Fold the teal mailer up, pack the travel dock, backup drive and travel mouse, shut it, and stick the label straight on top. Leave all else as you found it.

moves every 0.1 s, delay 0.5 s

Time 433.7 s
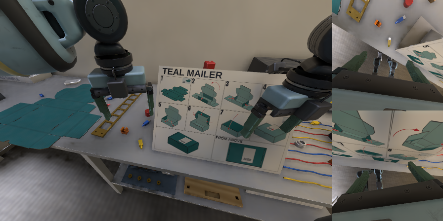C540 R565560298500600501599500514110e625497250 L473554310500600500599500515110e407514273

hold
R500498500 L500498500
R500494500e499492498 L500494500e500504503
R500488500e498485497 L500488499e501504504
R500483500e497479496 L500483500501500500500e502498503
R500480499e497477496 L500479500e503494502
R500476499e497476495 L500475500e504491502
R500476500e498477496 L500476500e504489501
R500479500501500500500e498478497 L500479500e503487500
R500478500e498477497 L500479500e503486500
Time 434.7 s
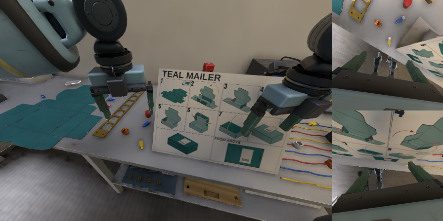C540 R565559300500600501599500514110e624496250 L473554311500600501599500515110e407518275

R500478500e498477497 L500478500e503485500
R500478501e498478498 L500478500e503485499
R500480500e498478498 L500480500e503485499
R500479500e498477498 L500479500e503484499
R500479500e498477498 L500478500e503484499
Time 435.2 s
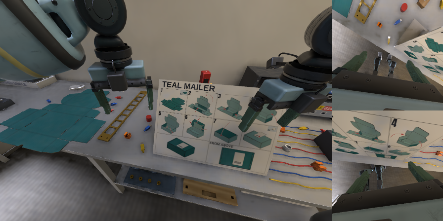C540 R565558302500600502599500514110e623494251 L472552314500600501599500515110e409523279

R500478500e498477498 L500478501501500500500e503483499
R500478500e498477497 L500478500e503483498
R500479500e498477497 L500480500e503483498
R500480500e498478498 L500481500e503484498
R500479500e498477497 L500478500e504483498
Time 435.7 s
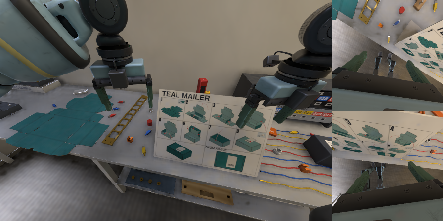C540 R564558306500600502599500515110e621494253 L472552317500600501599500515110e410527281

R500480500e498477497 L500479500e504483497
R500481500e498477498 L500481500e504484497
R500481500e498476498 L500481500e504484497
R500481500e497475498 L500481500e505484496
R500484500e497475499 L500484500e505486495
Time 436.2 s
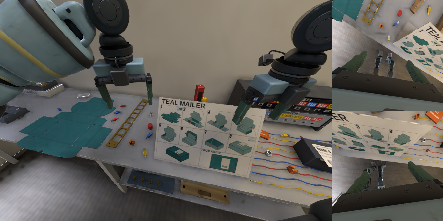C540 R564558309500600502599500515110e619493255 L471552321500600502599500515110e411529284

R500489500e496478500 L500490501499500500500e505490495
R500495501499500500500e497487501 Le504496497
R500501501 L500502501
hold
hold
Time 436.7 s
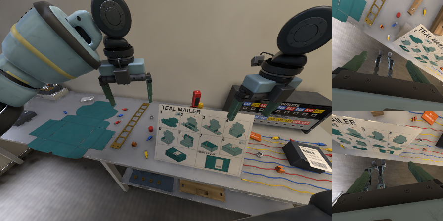C540 R563562316500600502599500515110e617494261 L470556328500600502599500515110e412534288

L500497499
hold
hold
B500501500
B501503499
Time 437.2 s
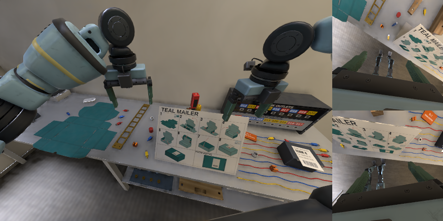C540 R563565318500600501599500515110e616494264 L470559330500600500599500515110e413537290

B501505498
B502507498
B502510498
B503512497
B503513496
B503514496
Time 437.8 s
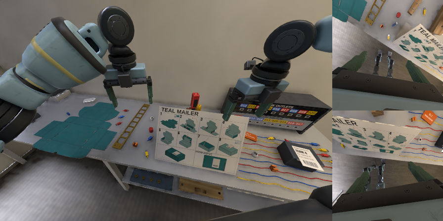C540 R562564318500600501599500515110e615494264 L470559330500600501599500515110e412537290

B504516495
B504519495
B505521494
B505522494
B505523493
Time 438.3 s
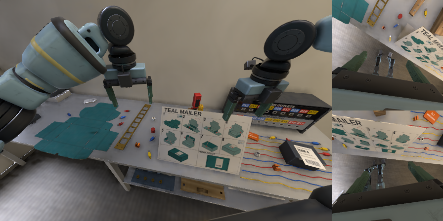C540 R563564318500600501599500515110e615494263 L470559330500600501599500515110e412537290

B506525493
B507527493
B507528492
B507529492
B507531491
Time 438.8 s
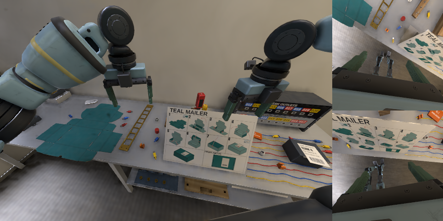C540 R563564318500600501599500515110e615494263 L470559330500600501599500515110e412537290

B507532491
B508533491
B508534491
B508536490
B509537489
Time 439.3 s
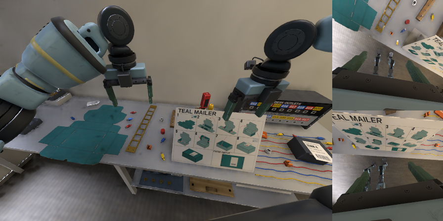C540 R563564318500600501599500515110e614494263 L470559330500600501599500515110e411537290

B509538489
B509538489
B509538489
B509539489
B509540489
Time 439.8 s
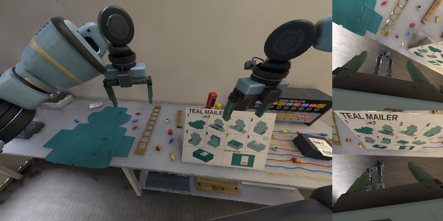C540 R563564318500600501599500515110e614494263 L470559330500600501599500515110e411537290

B510540489
B510541489
B510541489
B510541488
B510540488
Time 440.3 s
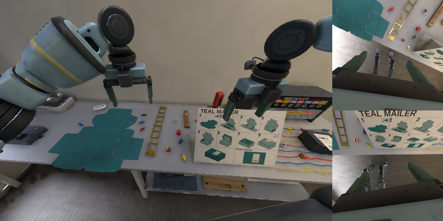C540 R563564318500600501599500515110e613494263 L470559330500600501599500515110e411537290

B509541488
B509541489
B510541489
B510540489
B509539489
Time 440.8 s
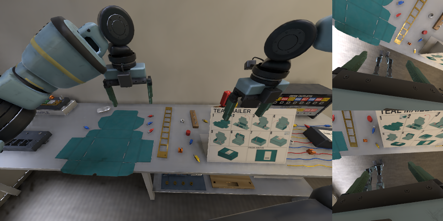C540 R563564318500600501599500515110e614494263 L470559330500600501599500515110e411537291

B509539489
B509538489
B509537489
B509537490
B509536490
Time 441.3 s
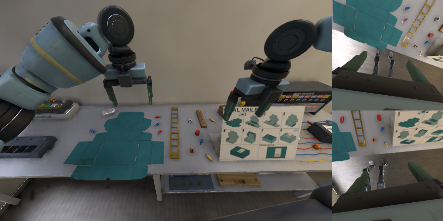C540 R563564318500600501599500515110e614494263 L470559330500600501599500515110e411537290

B508535490
B508534490
B508533491
B507532491
B507530492
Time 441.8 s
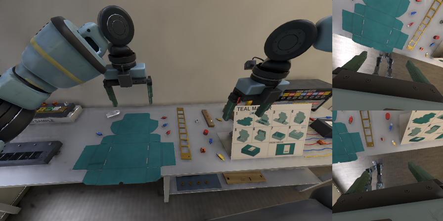C540 R563564318500600501599500515110e614494263 L470559330500600501599500515110e411537290

B507529492
B506527492
B506526492
B506524493
B505523494
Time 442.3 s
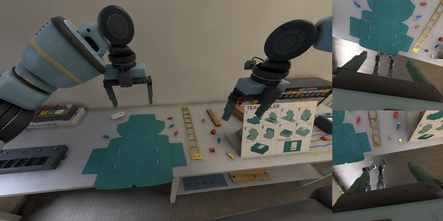C540 R563564318500600501599500515110e614494263 L470559330500600501599500515110e412537290

B505521494
B505519495
B504517495
B503516496
B503514496
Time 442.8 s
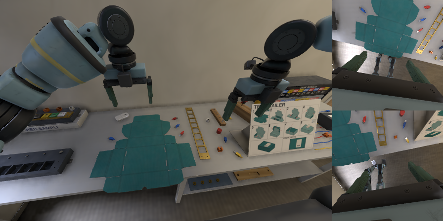C540 R563564318500600501599500515110e615494263 L470559330500600501599500515110e412537290

B503512497
B502510497
B502508498
B502506498
B501504499
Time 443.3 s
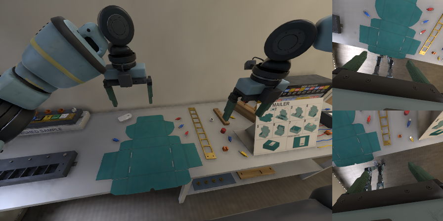C540 R563564318500600501599500515110e615494263 L470559330500600501599500515110e412537290

B500502499
hold
hold
hold
hold
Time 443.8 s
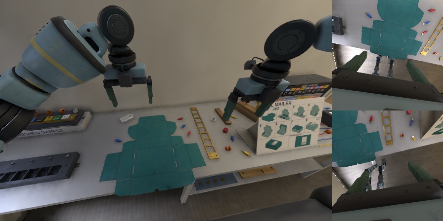C540 R563564318500600501599500515110e616494263 L470559330500600501599500515110e413537290

hold
hold
hold
hold
R502500500500501500500
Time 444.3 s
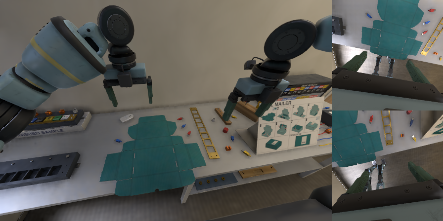C540 R563564318500600501599500515110e616494263 L470559330500600501599500515110e413537290

R505500501500502500500
R509500501501503501500
R512500501501504501500
R515501501501505501500e508502490
R518502501502506501500e509503488
R520502500502508501500e512506486
R522503500502509502500e514509486
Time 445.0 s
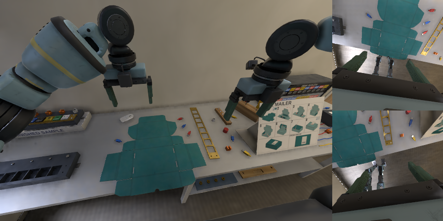C540 R565564319499600501599500512110e617495262 L470559330500600501599500515110e413537290

R525505499501509503500e516511485
R526507499501509503500e517513484
R525510498501510503500e517515484
R524512496501511504500e517518483
R522514495501511505500e518521483
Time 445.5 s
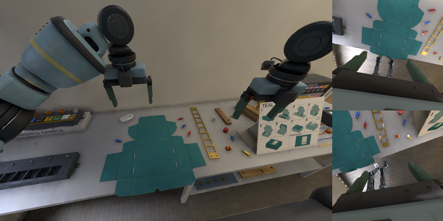C540 R575565319497600505600503499110e623498256 L470559330500600501599500515110e413537290

R520517495500510506500e518524485
R517520495500509506500e517526486
R513524495499509506500e515529489
R508526495498508507500e514531491
R503527495498506507500e513533494
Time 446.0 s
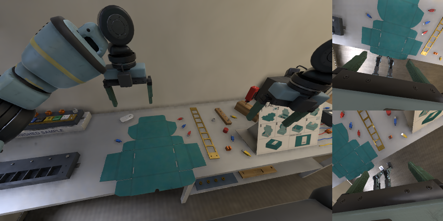C540 R588571317490599508597511480110e633508247 L470559330500600501599500515110e413537290

R497528496498505507500e511534498
R490530497498504508500e509537501
R484531498497502508500e506536506
R479529498497501507500e503535510
R473528498497499506500e501534514
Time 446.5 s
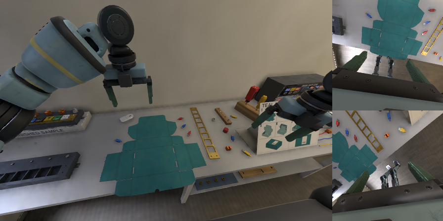C540 R594584314479597508591523465110e641524241 L470558330500600501599500515110e413537290

R468526499498497506500e498533517 Le501499500
R465524500498496505500e496531522
R462522500498495504500e493528524
R461519498498494503500e490522527
R460517497498493502500e489519528
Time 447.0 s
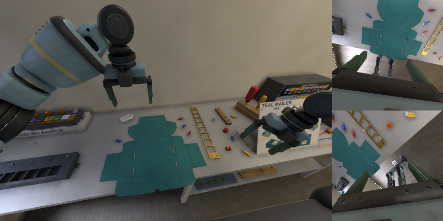C540 R585600313466594504586533461110e644543245 L470558330500600501599500515110e413537290

R461514497500492500500e487516529
R462512496500491499500e485511530
R464510495500491498500e485505530
R467509495501491497500e483502530
R471509494502490497500e483499528
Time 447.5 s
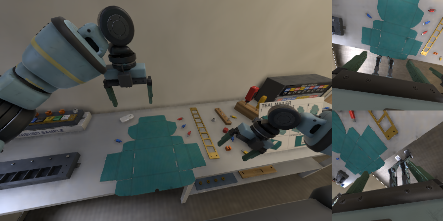C540 R564612312459591497587538468110e640557258 L470559330500600501599500515110e413537290

R475507494502490496500e482495527
R479507494502491495500e482493526
R482505496503492494500e482491524
R485506496504493494500e483490521
R489504497504493494500e483486519
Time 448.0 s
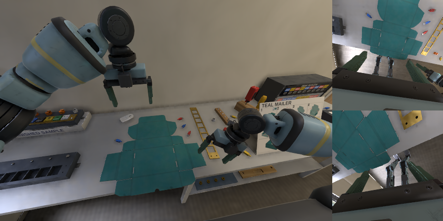C540 R546618310464593491593534484110e631560275 L470559330500600501599500515110e413537290

R492505497503493494500e484487517
R494504498503494494500e485488515
R497504499504495494500e487489512
R498503500504496494500e488487511
R499502500503496495500
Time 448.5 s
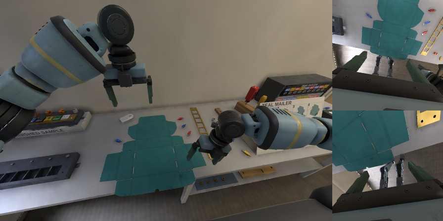C540 R536621308476597492597524500110e621555287 L470559330500600501599500515110e413537290

R500501501502497496500e491490507
R501501501502498497500
R501501501502498497500e495492504
hold
R500500500501499499500
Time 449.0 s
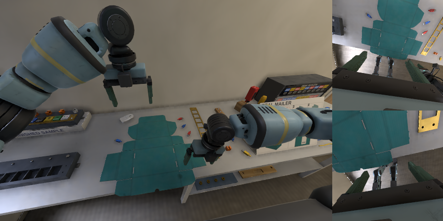C540 R534623307487599496599513511110e614549294 L470559330500600501599500515110e413537290

hold
hold
R499502500500500500460 L499502499500500500460
R496512500500500500460 L496514494500500500460e487502496
R492524499499500500460e489510508 L492529488500500499460e475502491
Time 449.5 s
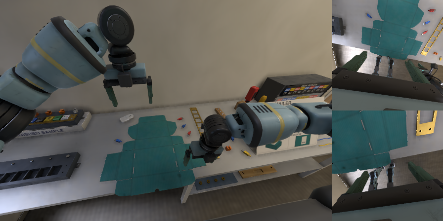C540 R534623308491600499599509514110e612546296 L470559330500600501599500515110e413537290

R488532498499501500468e484515510 L489539483500500498461e468501487
R486533499e483517510 L488543480e468505486
R489532498e485518508 L488547479e472517488
R491525499e489514506 L488546480500501498500e475524488
R495513499 L488544481
